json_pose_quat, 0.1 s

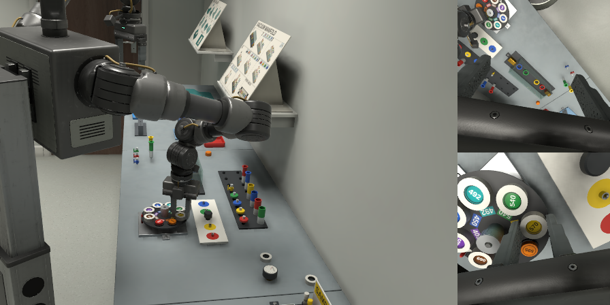R 339 -185 51, 1 0 -100, 55 -83 0, 34. L 312 52 504, 0 0 -100, 0 100 0, 110. Base. Camera -480 -1149 808, 67 63 -39, 70 -71 7
{"right": {"position": [0.339, -0.185, 0.051], "rotation": [0.001, 0.957, 0.289, 0.005], "gripper": 0.034}, "left": {"position": [0.312, 0.052, 0.504], "rotation": [0.000, 0.000, 1.000, 0.000], "gripper": 0.110}, "base": [0.000, 0.000, 0.000]}

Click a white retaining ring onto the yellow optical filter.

{"right": {"position": [0.339, -0.185, 0.040], "rotation": [0.001, 0.957, 0.289, 0.004], "gripper": 0.000}, "left": {"position": [0.313, 0.052, 0.503]}}
